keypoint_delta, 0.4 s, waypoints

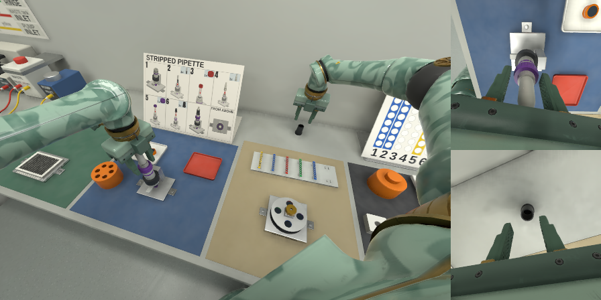R 317 461 587, 6 99 13, 91 0 -41, 43. L -236 414 318, 0 100 -1, 49 1 87, 46. Base. Head -28 48. Camera 546, 0 74 67, 100 0 0

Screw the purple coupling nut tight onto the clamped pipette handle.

R500500500 L500501501487499487512499510 B500500500
